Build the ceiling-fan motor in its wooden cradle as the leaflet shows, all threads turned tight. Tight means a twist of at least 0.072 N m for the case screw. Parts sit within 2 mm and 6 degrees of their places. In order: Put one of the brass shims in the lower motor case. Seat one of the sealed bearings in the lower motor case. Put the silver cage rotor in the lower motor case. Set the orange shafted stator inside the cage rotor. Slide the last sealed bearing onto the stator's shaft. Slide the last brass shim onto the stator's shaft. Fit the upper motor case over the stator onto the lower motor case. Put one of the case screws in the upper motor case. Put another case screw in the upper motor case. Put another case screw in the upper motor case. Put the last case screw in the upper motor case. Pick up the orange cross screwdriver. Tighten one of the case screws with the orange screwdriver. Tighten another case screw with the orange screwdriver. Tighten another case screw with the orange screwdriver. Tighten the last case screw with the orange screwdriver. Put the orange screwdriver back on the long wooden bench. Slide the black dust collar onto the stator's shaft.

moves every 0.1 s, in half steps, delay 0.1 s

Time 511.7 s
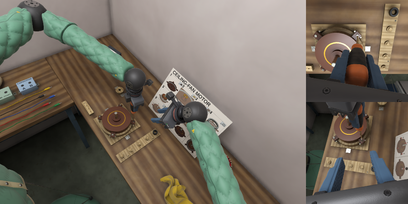C556 R520680349445575535552498585046e573645206 L495698370500600500524500403029e385619425

L500508497500610500500e513492499
L500508497500612500500e513492499
L499508496500614500500e513490499
L499508496500612500500e513490499
L499508496500614500500e513490499
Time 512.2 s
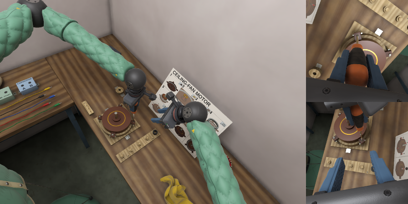C556 R520680349445575535552498585046e573645206 L495698370500600500428500430029e386615425

L499508496500610500500e508490500
L499508496500610500500e508490500
L499506496500614500500
L497506494500612500500
L496506496499612499500
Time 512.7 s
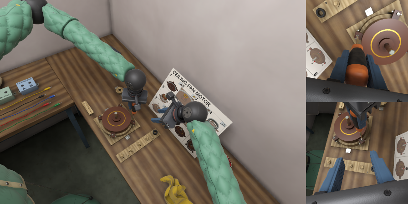C556 R520680349445575535552498585046e573645206 L495699369500600500404500526029e388612425

L497506497499612499500e506486500
L497506497499610499500
L497506497500614500500
L497504497499606499500
L497498497499554499500
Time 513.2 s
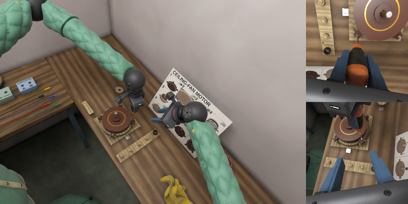C556 R520680349445575535552498585046e573645206 L495699369500600500473500596029e388609425

L499488496499494499500e504494499
L501486496500442500500e501494501
L500492497500408500500e504508499
L500500497500394500500e504514499
L501500499500392500500
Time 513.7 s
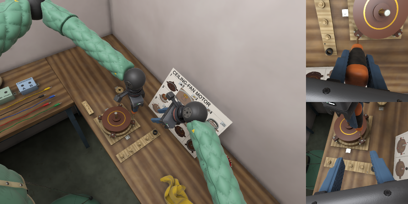C556 R520680349445575535552498585046e573645206 L495697369500600500442500581029e388609425

L500500500500392500500
L500500500500390500500e500512500
L500500500501390499500
L500498500501392499500
L500500500500392500500e501516499
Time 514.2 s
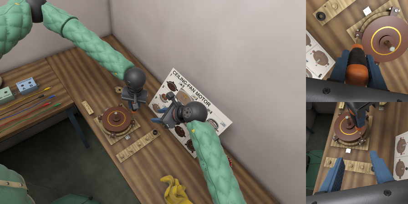C556 R520680349445575535552498585046e573645206 L495697369500600500400500492029e387613425

L500500500500394500500
L500500500500392500500e500510500
L497500500500390500500
L497500500500390500500
L496500499500390500500e499516499
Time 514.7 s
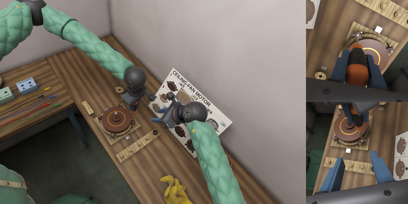C556 R520680349445575535552498585046e573645206 L495697370500600500463500407029e385616425

L496500499500388500500
L497500497500392500500
L497500497500390500500e501510499
L496500499501392501500
L496500499501392501500
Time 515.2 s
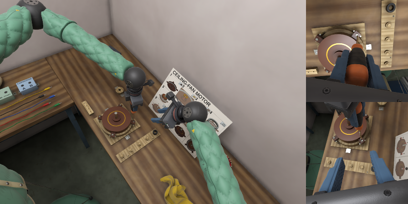C556 R520680349445575535552498585046e573645206 L495697370500600500561500421029e384619425

L497500497500390500500
L497498497501390499500e499514499
L497500497500392500500
L499500496500394500500
L499500496500428500500e506510497
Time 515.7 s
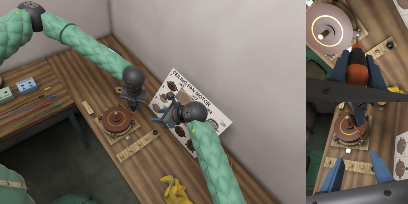C556 R520680349445575535552498585046e573645206 L494697370500600499600500501029e382624425

L500500497500472500500
hold
hold
L499508499
L497516500500506500500
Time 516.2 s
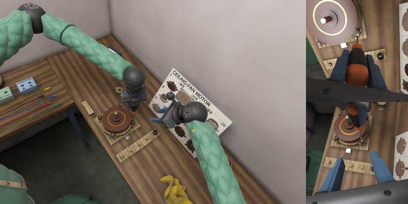C556 R520680349445575535552499585046e573645206 L494697370500600499597500522029e383624425

L497514500500544500500
L499506499500586500500e508492500
L499506499500604500500
L501506499500606500500e514486500
L501506499500606500500
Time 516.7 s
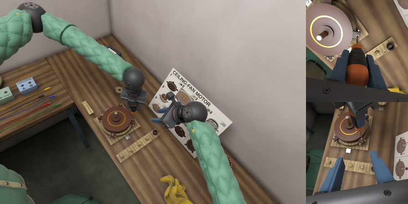C556 R520680349445575535552498585046e573645206 L494699370500600500592500461029e384622425

L500506497500608500500
L499506499500608500500e507488501
L500506497500608500500
L500506497500610500500
L500506497500614500500e511488500
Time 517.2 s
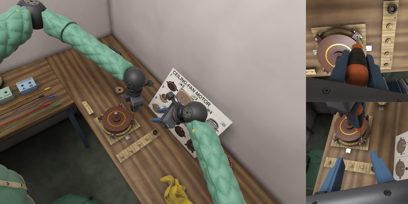C556 R520680349445575535552498585046e573645206 L495699370500600500517500402029e385618425

L500506497500614500500
L499506496500612500500
L499506496500614500500e511484500
L499506496500612500500
L499506496501614501500
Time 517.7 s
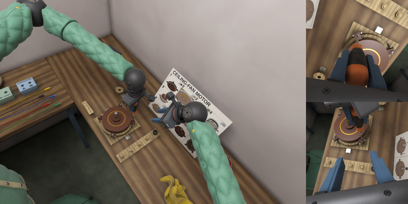C556 R520679349445575535552498585046e573645206 L495699370500600500423500437029e386614425

L499506496500612500500
L499506496500610500500e508490500
L496506496500608500500
L496506496500610500500e508486500
L497506497500608500500
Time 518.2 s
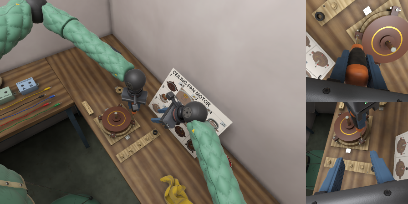C556 R520680349445575535552498585046e573645206 L495699369500600500406500534029e387610425

L497506497500608500500
L497506497500610500500e510492499
L496506499500610500500
L497504497500594500500
L497494497500544500500
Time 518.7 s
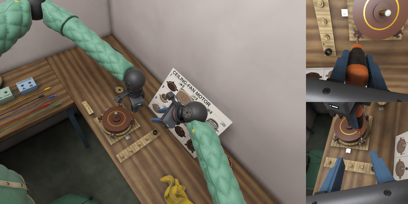C556 R520680349445575535552498585046e573645206 L495699369500600500477500597029e388608425

L497488497500484500500e503490500
L500488497500434500500
L500494497500404500500
L500500497500392500500
L501500499501392499500e504512499
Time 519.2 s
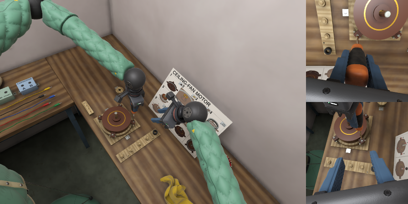C556 R520680349445575535552498585046e573645206 L495697369500600500439500579029e387609426

L501500499501392499500
L501500499500392500500e503508500
L500500500500390500500
L500498500500392500500
L500500500500390500500
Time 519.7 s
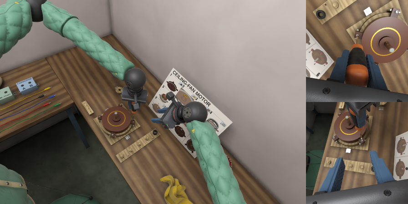C556 R520680349445575535552498585046e573645206 L495697369500600500401500489029e387612425

L499500501501392499500e501512499
L497500500501392499500
L499500499500392500500e500510500
L499500499500390500500
L499500499500390500500
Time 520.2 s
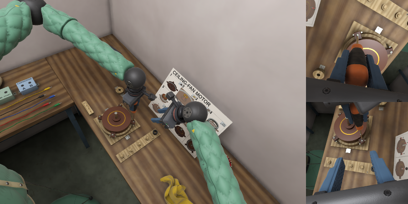C556 R520680349445575535552499585046e573645206 L495697370500600500457500409029e386615425

L496500499500390500500e499516499
L496500499500390500500
L496500499500392500500e499514499
L496502499500390500500
L499498499500392500500e501510499
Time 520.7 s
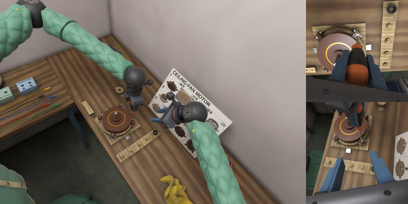C556 R520680349445575535552498585046e573645206 L494697370500600500556500417029e384619425

L497500497500390500500
L497500497500390500500
L496500496500390500500e500518497
L499498496501400501500
L499500496501438501500
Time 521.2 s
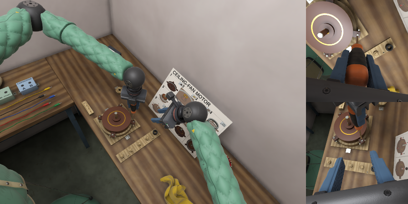C556 R520680349445575535552498585046e573645206 L494697370500600500600500504029e383622425

L500500497500478500500
hold
hold
L499510499500500500500
L500518497500506500500
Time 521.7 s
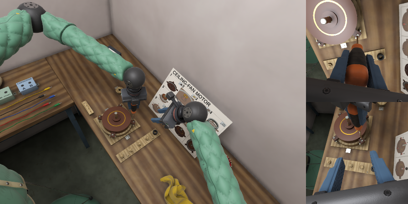C556 R520680349445575535552498585046e573645206 L494697370500600500597500522029e383623425

L501514499500544500500e508498500
L500506500500586500500e510484501
L500506500500606500500
L500506497501608499500
L501506499500608500500e507492501
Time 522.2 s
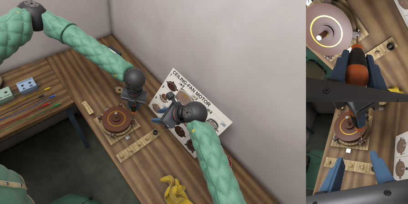C556 R520680349445575535552498585046e573645206 L495699370499600500592500461029e384621425

L500506500500608500500
L500506497500610500500e510484501
L500506497501612499500
L500506497500614500500
L501506499500612500500e508492500
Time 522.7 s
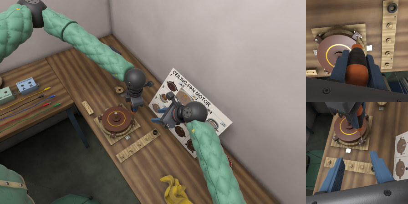C556 R520680349445575535552498585046e573645206 L495699370499600500505500400029e386617425

L500506497500614500500
L500506497500614500500e511486500
L500506497501614499500
L499506496501614499500
L499506496500612500500e508490500
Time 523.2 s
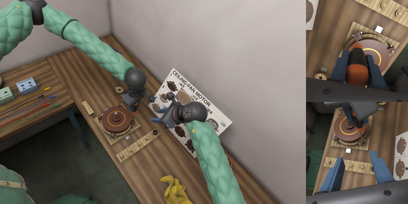C556 R520680349445575535552498585046e573645206 L495699369500600500415500448029e387613425

L500506497500610500500
L499506496500608500500e508488500
L497506497500608497500
L497506497499610499500
L497506497500610500500e510492499
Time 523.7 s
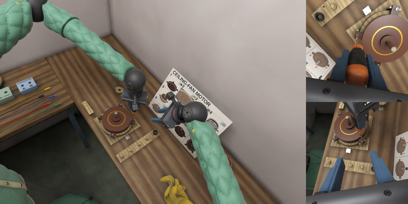C556 R520680349445575535552498585046e573645206 L495699369500600500411500545029e388610425

L497506497501608499500
L497506497500610500500e510488499
L497506497500610500500
L497504497499590499500
L499494499499538499500
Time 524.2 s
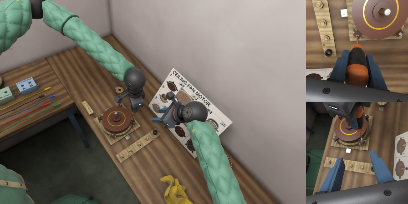C556 R520680349445575535552499585046e573645206 L495699369500600500479500598029e389606425

L500488497500476500500
L500490497500430500500e503500500
L500496497500402500500e503502500
L500498497500394500500
L500498500501392499500
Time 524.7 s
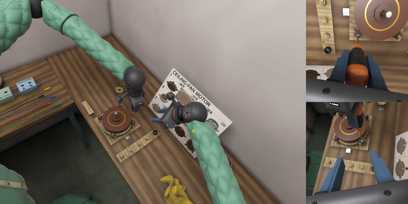C556 R520679349445575535552498585046e573645206 L495697369500600500437500578029e388607425

L500502500501392499500e500516500
L501500499500392500500
L501500499500390500500e503510500
L500500500500390500500
L497500500500392500500
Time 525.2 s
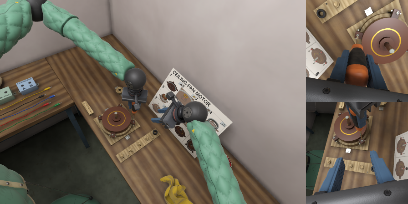C556 R520679349445575535552498585046e573645206 L496697369500600500401500487029e388610425

L497500500500390500500e501514499
L500500500500392500500
L500500500500392500500
L497500500501392499500e501510499
L497498500501392499500
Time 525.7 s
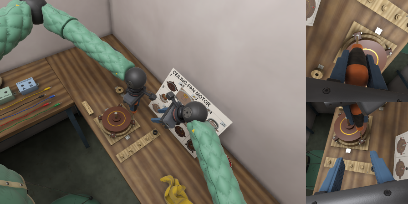C556 R520680349445575535552499585046e573645206 L495698370500600500460500409029e386614425

L497498497500390500500
L497500497500392500500e501514499
L497502497500390500500
L497500497500390500500
L496500499500392500500e499516499
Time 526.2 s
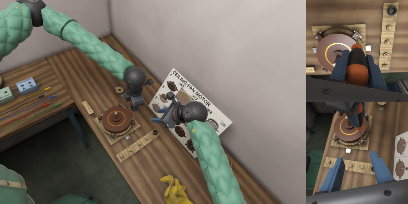C556 R520680349445575535552498585046e573645206 L495697370500600500557500418029e385618425

L496500499500390500500
L497498497500394500500e501510499
L499500496500392500500
L499500496500402500500
L497500497500440500500
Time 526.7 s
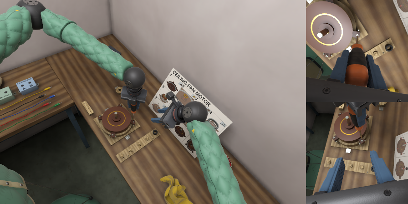C556 R520680349445575535552498585046e573645206 L494698370500600500600500506029e383621425

hold
hold
L500500497500500500500
hold
L499502496
L497512497
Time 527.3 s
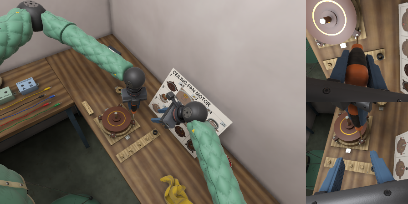C556 R520680349445575535552499585046e573645206 L494698370500600500597500522029e383622425

L497518497500510500500
L499512499500548500500e508494500
L499506499500588500500e511486500
L500506500500604500500
L500506500500608500500
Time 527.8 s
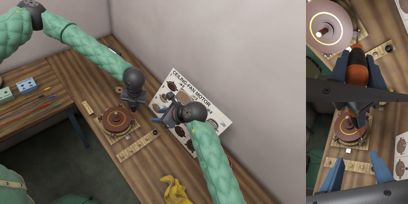C556 R520680349445575535552498585046e573645206 L494699370500600500595500469029e384620425

L501506499500610500500e514486500
L500506497500608500500
L500506497501608499500
L500506497500608500500e507488501
L501506499500612500500
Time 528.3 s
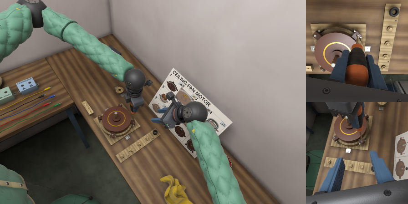C556 R520680349445575535552498585046e573645206 L495699370499600500524500403029e386616425

L500506497500610500500
L500508497500612500500e508492500
L500506497500612500500e511486500
L500506497500614500500
L499506496500616500500e508490500
